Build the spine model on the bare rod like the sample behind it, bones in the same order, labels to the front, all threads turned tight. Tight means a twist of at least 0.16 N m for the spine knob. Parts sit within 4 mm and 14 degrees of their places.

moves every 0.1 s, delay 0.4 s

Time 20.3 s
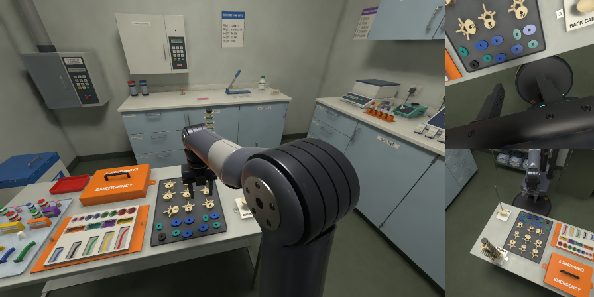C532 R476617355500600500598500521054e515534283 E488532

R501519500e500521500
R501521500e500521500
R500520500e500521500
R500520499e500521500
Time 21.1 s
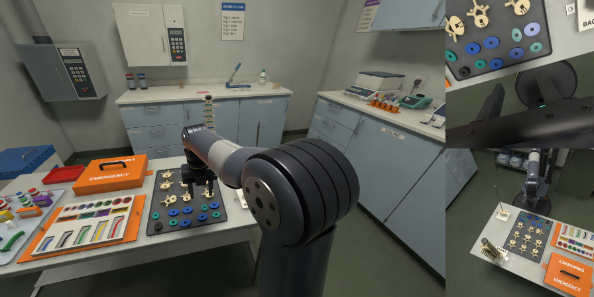C532 R478620356500600500598500522054e518537285 E488532

R501521499e500521500
R500520499e500521500
R500516500e500521499
R501512500e501518499
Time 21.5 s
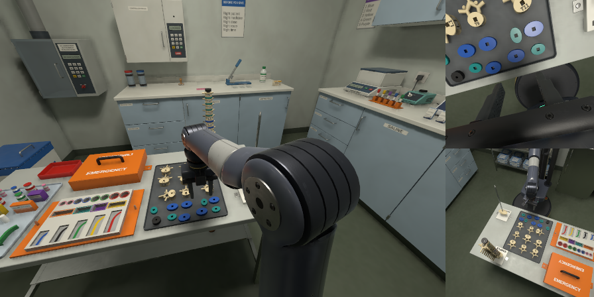C532 R479619355500600500597500523054e519538284 E488532

R501507500e501511499
R500503500
hold
hold
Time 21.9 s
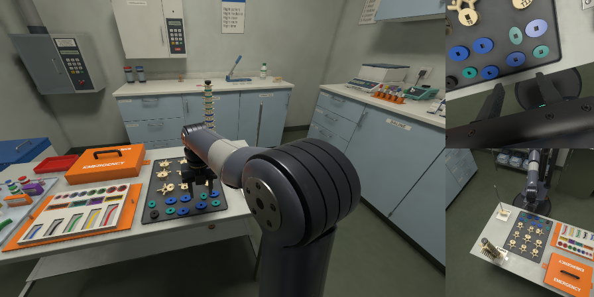C532 R481616356500600500598500522054e521534284 E488532

R501500499
hold
R501500500
R500502501505500501500
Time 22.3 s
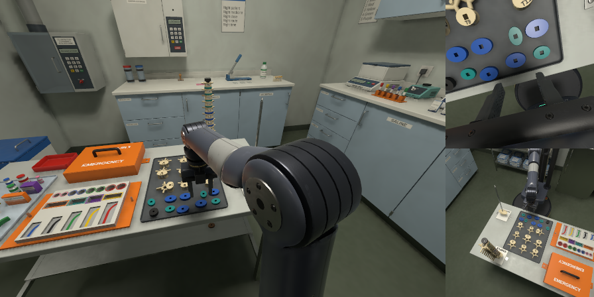C532 R480616357500600500598500522054e519535285 E488532

R500504502511500502500
R499505502514500503500
R499506503515500504500
R499507503516500504500
R500507503517500503500
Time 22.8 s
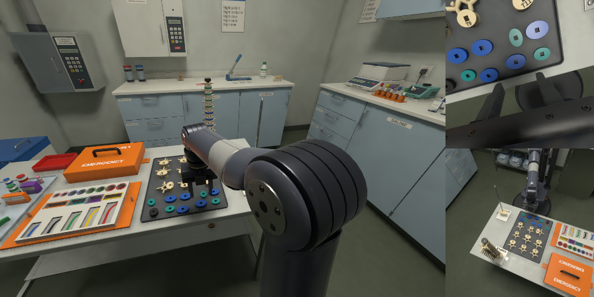C532 R480616357499600505598500522054e520535284 E488532

R500507503517501503500
R500506503516501504500
R500506503516500504500
R500506503516500503500
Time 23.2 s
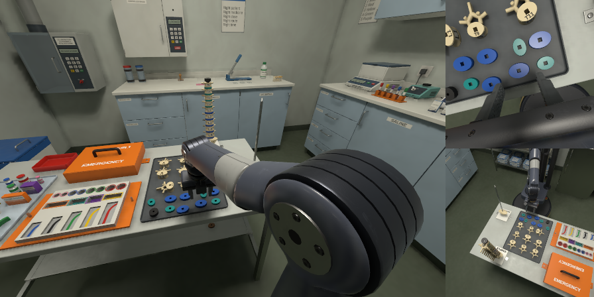C532 R479619358494596527598500522054e524533276 E488532

R500506503515500503500
R500505503514500503500
R499504501509500502500
hold
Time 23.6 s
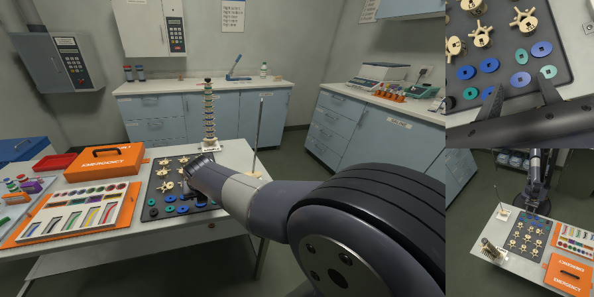C532 R479622360489586550598500521054e528533269 E488532

hold
hold
hold
hold
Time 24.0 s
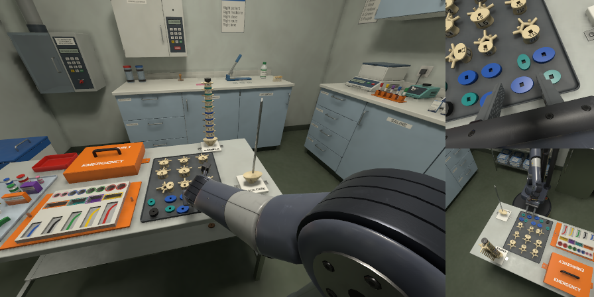C532 R478624360486576563598500522054e529533267 E488532

R501500501
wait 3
R500505502
R499510504500501500500
R498516506
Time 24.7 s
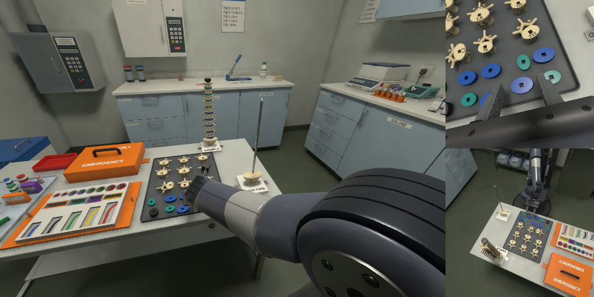C532 R478624360486577563598500522054e529533267 E488532

R498519506
R499516504
R500509502
R501504500
hold
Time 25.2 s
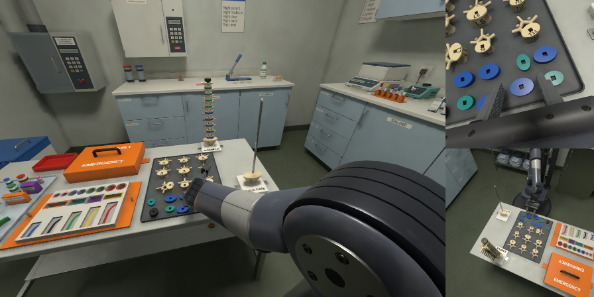C532 R477628362486577563598500521054e526533270 E488532

hold
R500499500500500500484
hold
hold
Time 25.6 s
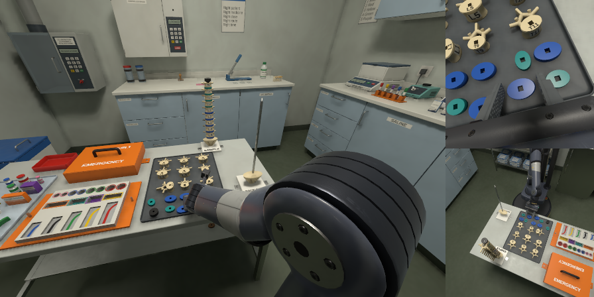C532 R477633363486577563598500521054e524533274 E488532

hold
R501499500
R501493501
R500484502500500500490
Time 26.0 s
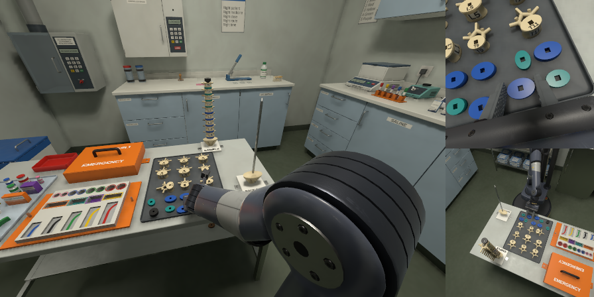C532 R477633363486577563598500521045e524533274 E488532

R501469504
R504457506
R508450508
R512448509
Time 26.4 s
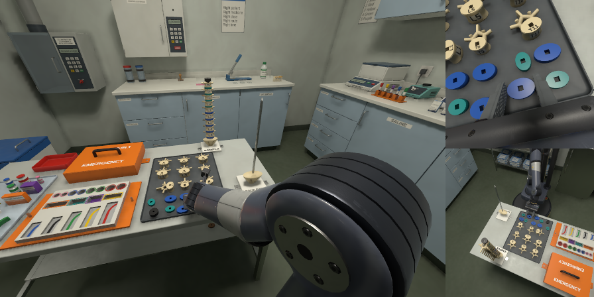C532 R477631363486577563598500521044e524533274 E488532

R517449510
R520450511500500500500
R522451511
R523451512500500500500
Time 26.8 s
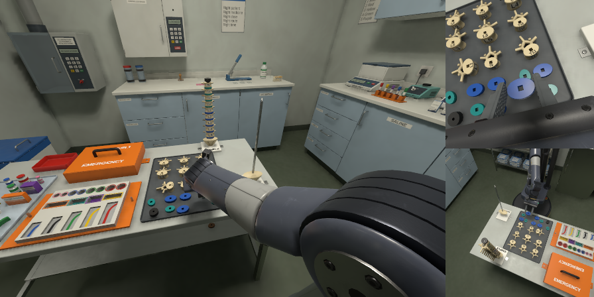C532 R479612366487577563598500521044e529533266 E488532

R523451512
R523451512
R523451511500499500500
R523451512
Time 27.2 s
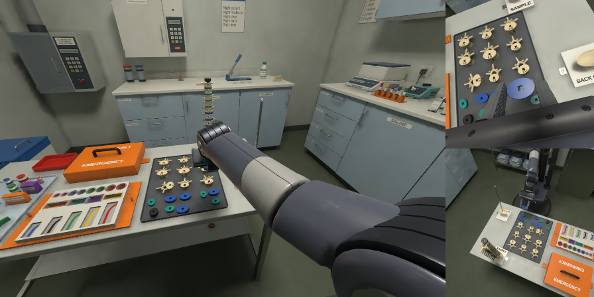C532 R489588372487577563598500521044e533533259 E488532

R523452512
R522452512
R523451512
R524453512
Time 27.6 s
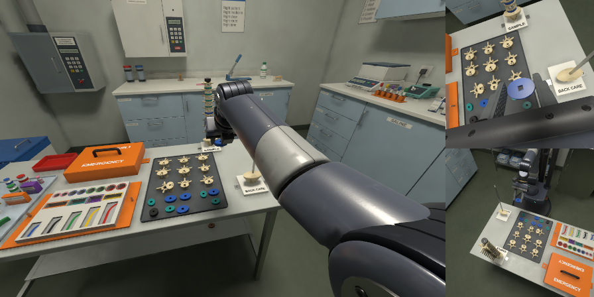C532 R498569376486577562598500522044e532533259 E488532

R527456513
R532460515
R538472516
R541485516
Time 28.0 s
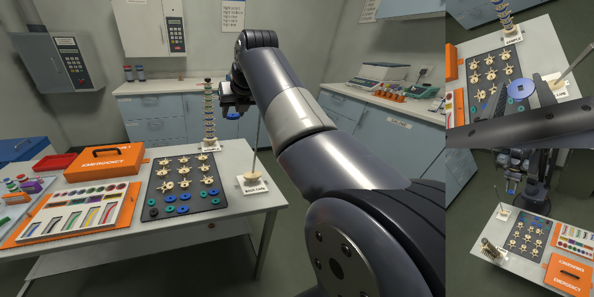C532 R509546382486577562598500521044e530533268 E488532

R532494512
R521499508
R510500503
hold
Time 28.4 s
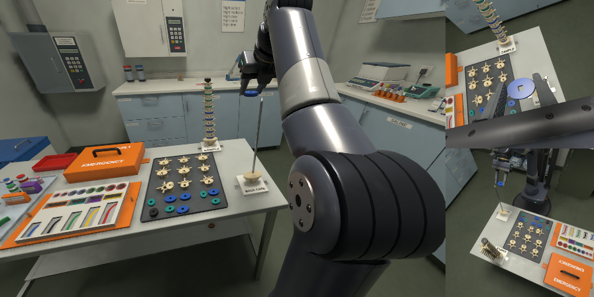C532 R522534388486577562598500521044e530534279 E488532

hold
R500500500
hold
R500502501
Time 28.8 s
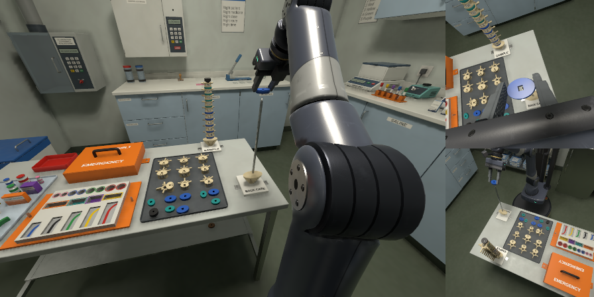C532 R530533391486577563598500521044e532535284 E488532

R501503503
R501504503
R501505502
R500505500
R500505499
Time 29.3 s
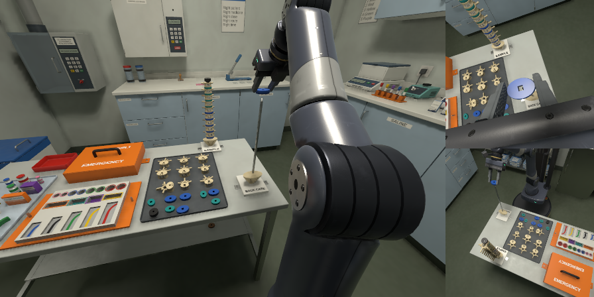C532 R530534392487577563598500521044e532535284 E488532

R500505499
R500505499
R500505499
R501505500
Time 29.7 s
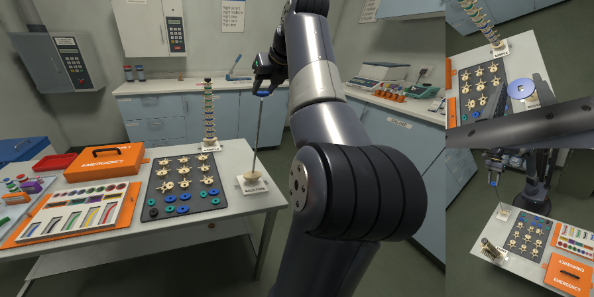C532 R530536392486577563598500521044e532535284 E488532

R501506500
R501505500
hold
hold
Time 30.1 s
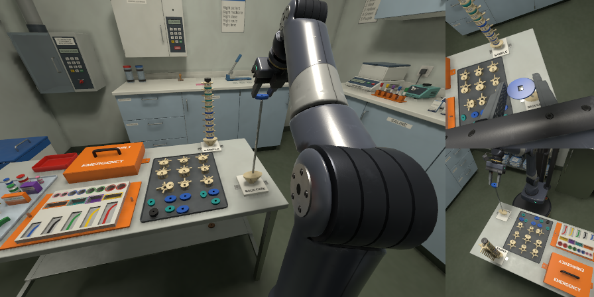C532 R530538392487577563598500521044e532534282 E488532

R500499499
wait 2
R500507500
R500516500
R500530500
R500542501
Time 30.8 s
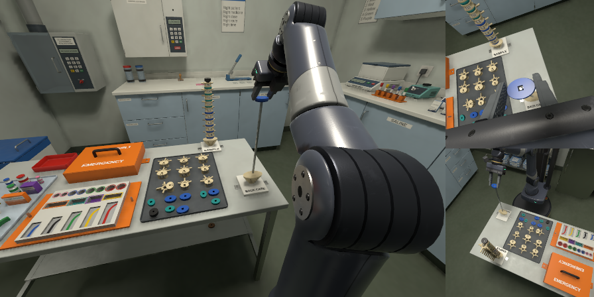C532 R530540392487577563598500521044e531534281 E488532

R500551501
R501555500
R501557500
R501557500
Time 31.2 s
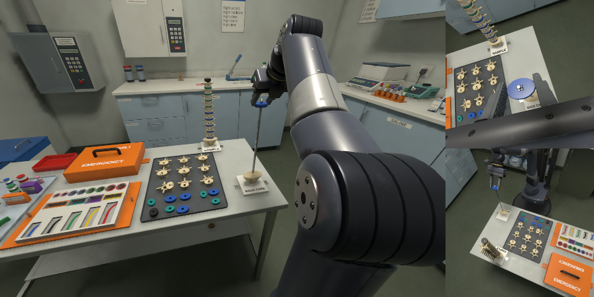C532 R530547392487577563598500521044e531533277 E488532

R500556500
R500557500
R500557500500499500500
R500556500
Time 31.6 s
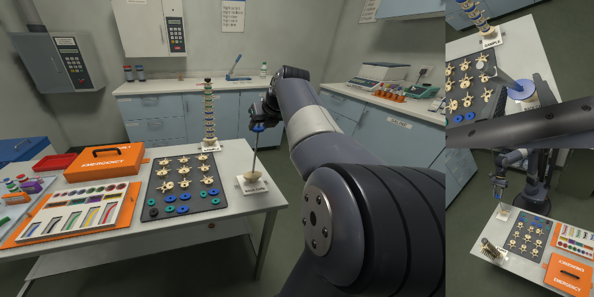C532 R531570392487577563598500521044e531533272 E488532

R501552500
R500544500
R500530500
R500517500
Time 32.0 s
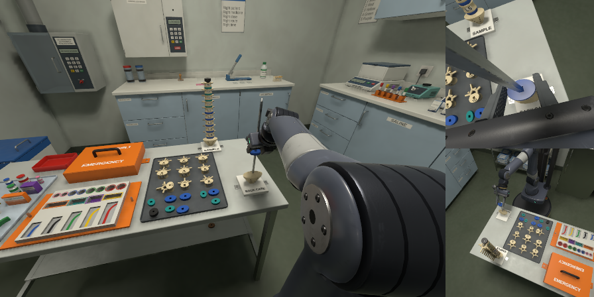C532 R530598392486577563598500522044e531533274 E488532

R500507500
R500502500
hold
hold
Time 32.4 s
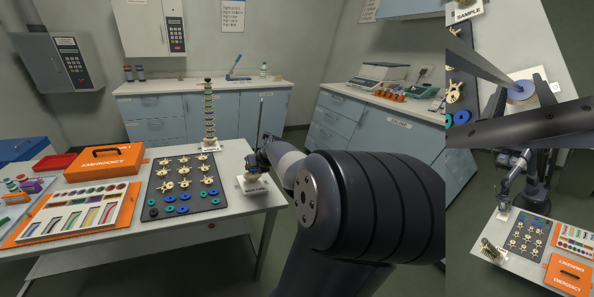C532 R531615392486577563598500522044e531534279 E488532

R500500500
R500502500
R500504500
R500504500
R500500500
hold
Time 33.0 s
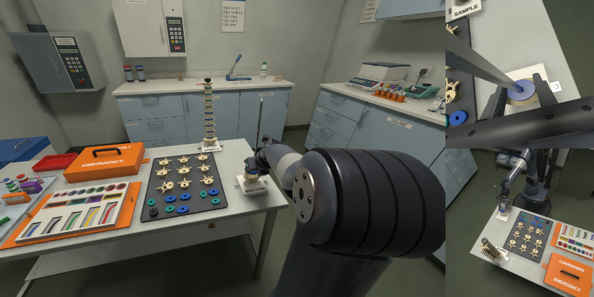C532 R530616392486577563598500522044e531534280 E488532

hold
hold
hold
hold
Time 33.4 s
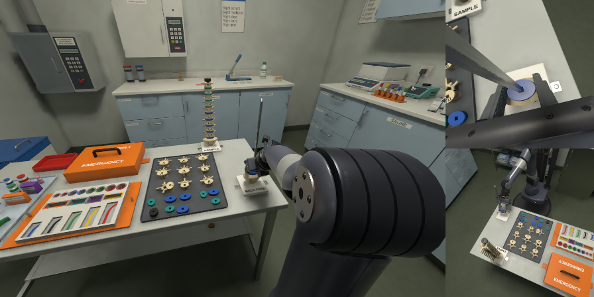C532 R530617392486577563598500522044e531534280 E488532

R500500500500500500510
R500500500500500500509
hold
hold
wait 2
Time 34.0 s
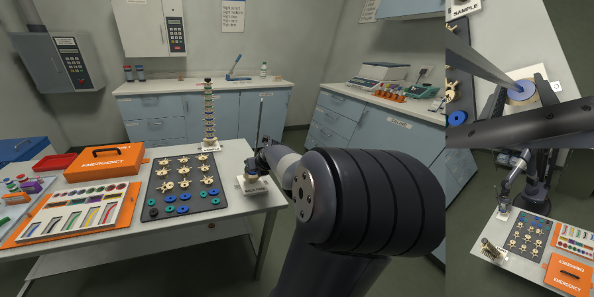C532 R530617392486577563598500522052e531534280 E488532

R502499493
R503498485500500500509
R501498475
R495498470
R480500475500501500500
R464503484
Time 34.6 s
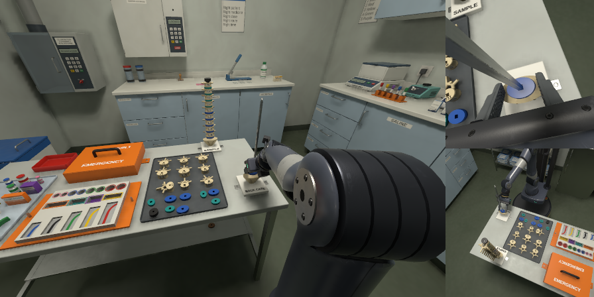C532 R531617390486577563598500522053e531534279 E488532

R453505492
R448505497500501500500
R446506504
R448505510500501500500
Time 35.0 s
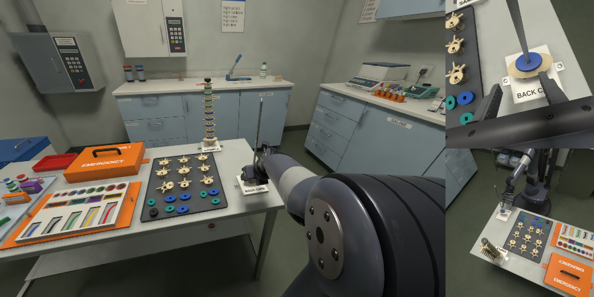C532 R525616380487577563598500521062e530533269 E488532

R449505516
R450504521500502501500
R451504525
R453504526
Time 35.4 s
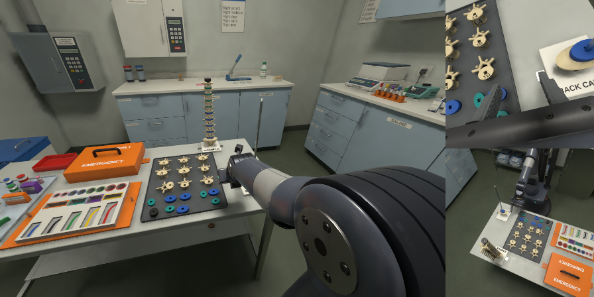C532 R502619380488577563598499520062e529533270 E488532

R453504528500501500500
R454504528
R456504526
R460503523501500501500
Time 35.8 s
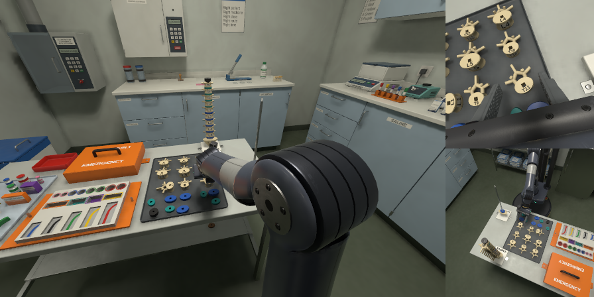C532 R480621389488577563598500518062e522535283 E488532

R469502517
R482501510
R492500505
hold
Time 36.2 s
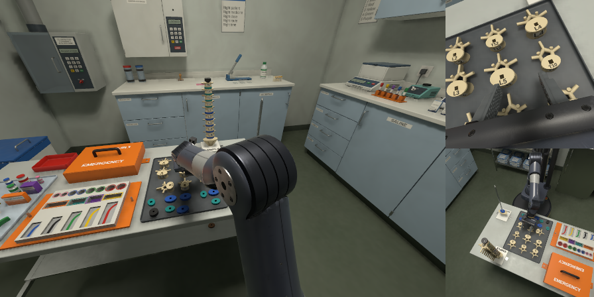C532 R460623401489577563598499517062e510541298 E488532

R501499500500501500500
hold
R501499499
hold
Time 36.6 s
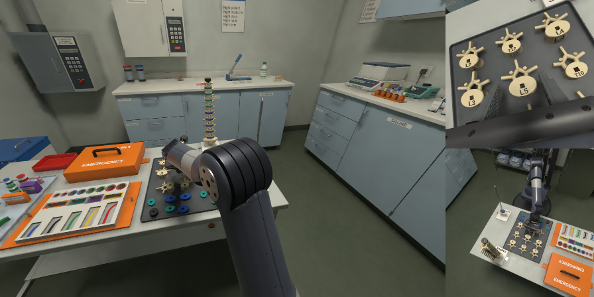C532 R453624405489577563598500517062e504545303 E488532

hold
R501499499
R502498499
hold
hold
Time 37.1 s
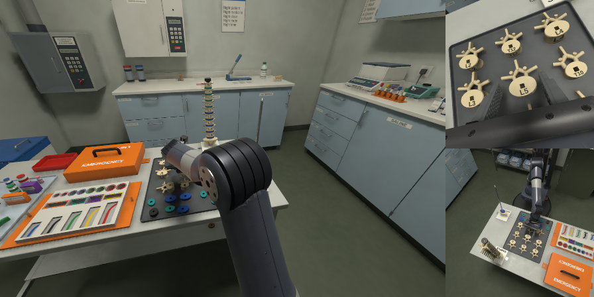C532 R453624405490577563599500516062e504545303 E488532

hold
R501504502500497500500
R500509504500495500500
R500517504
R500521502
R501517501
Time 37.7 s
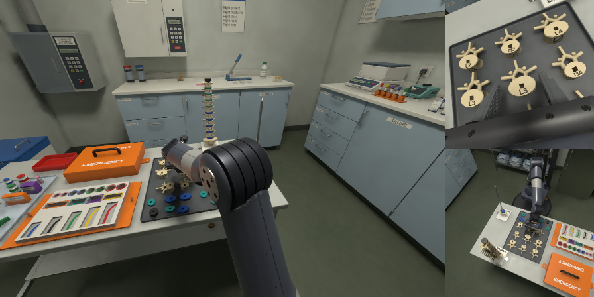C532 R453623405490577563599500516062e504545303 E488532

R501510500
hold
hold
hold
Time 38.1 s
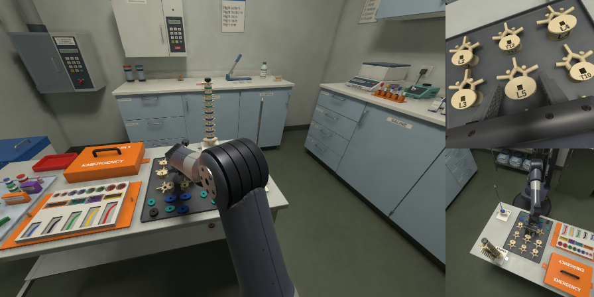C532 R453630406487577563598499521062e503547306 E488532

R500499500500499500481
hold
R501500499
hold
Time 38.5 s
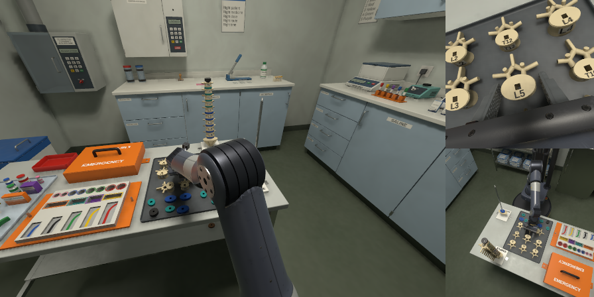C532 R453633406487577563598500521062e502548307 E488532

hold
hold
R501496499
R501489499500500500490
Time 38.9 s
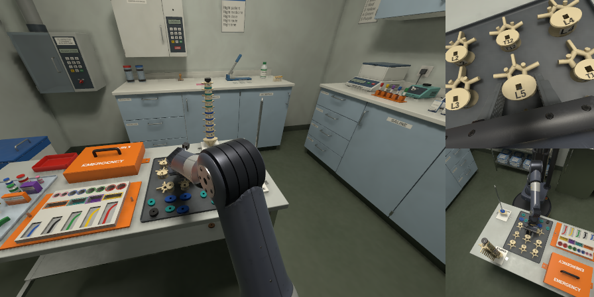C532 R453633406486577563598500522049e503548307 E488532

R502476500
R505462499
R510453497
R516450495
R522450494
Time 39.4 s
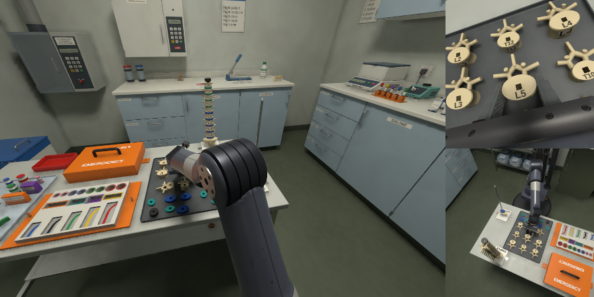C532 R453630406487577563598499522049e503547306 E488532

R527454492
R531455492
R532455492
R532457492
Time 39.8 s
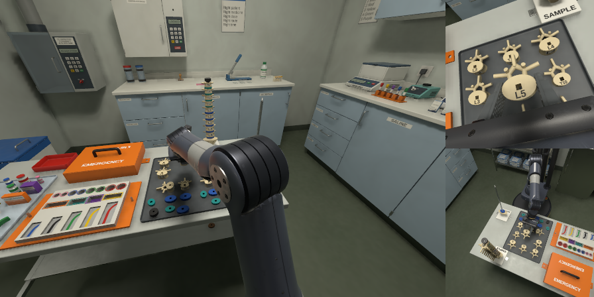C532 R458610405487577563598499522049e508542300 E488532

R533457491
R532457491
R532456491
R533456492500500501500
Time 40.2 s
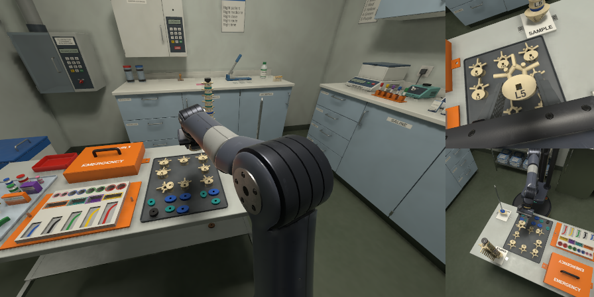C532 R471591402487576563598499521049e517537291 E488532

R533457492
R533456492500500500500
R532457492
R532457492
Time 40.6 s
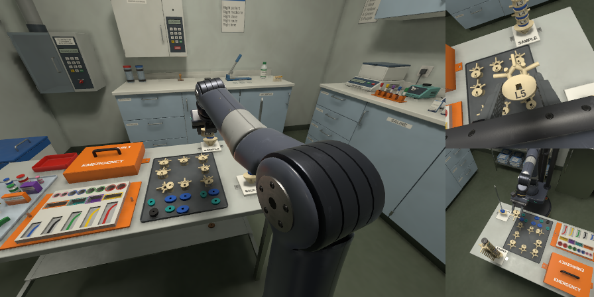C532 R485572398487576563598499521049e523535283 E488532

R532457492
R535460492
R539466493
R544474495
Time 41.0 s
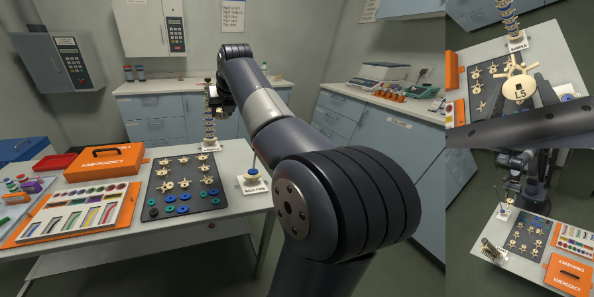C532 R501551395486577563598500521049e527534280 E488532

R546486498
R540496500
R528501501
R515502501
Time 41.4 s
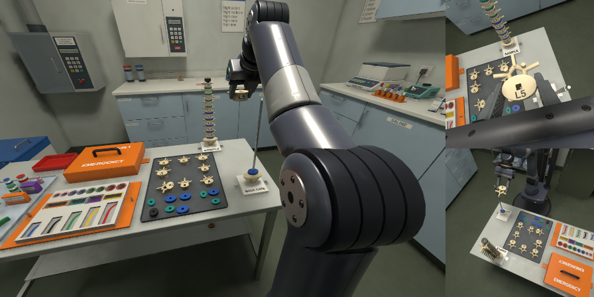C532 R515537392486576563598500521049e528534281 E488532

R505501500
hold
hold
R500500500500499500500
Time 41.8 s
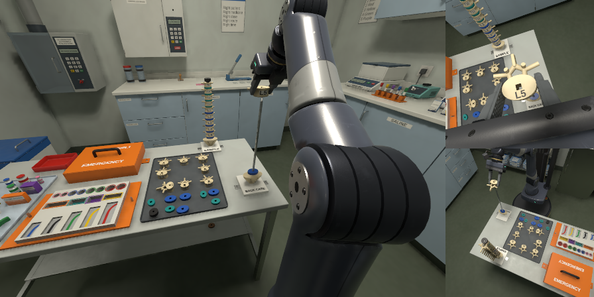C532 R530536392486577563598500521049e531534283 E488532

hold
hold
R501500499
R501503499
R500505499
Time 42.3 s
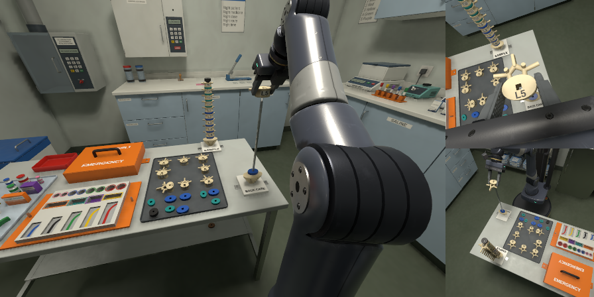C532 R530536392486577563598500522049e532534283 E488532

R500505500
R500505500
R501505500
R501504499
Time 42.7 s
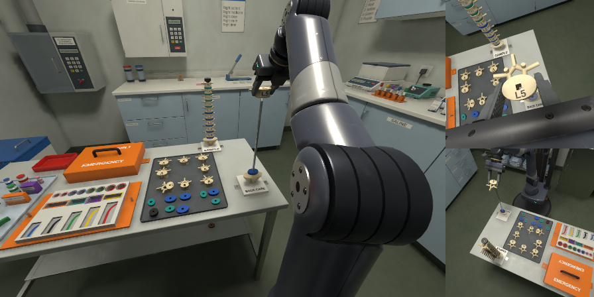C532 R531537392486577563598500522049e532534282 E488532

hold
hold
R500499500
hold
